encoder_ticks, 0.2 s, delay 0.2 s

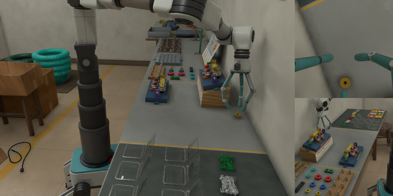R joints 87 39 -111 84 82 -81 -62, 624 -328 79, -8 -26 -96, -36 91 -22, 74, tips 0 -31 200, 27 16 199, -59 34 199. Torso joints 398. Base. Camera 102 -1157 544, 15 89 -42, 99 -17 0
3041,2488,787,3005,2978,1128,1341,74,0,-31,200,27,16,199,-59,34,199,398,0,0,2048

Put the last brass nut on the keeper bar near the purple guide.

3032,2509,804,3019,2975,1168,1350,61,0,-31,199,27,16,199,-41,24,199,398,0,0,2048
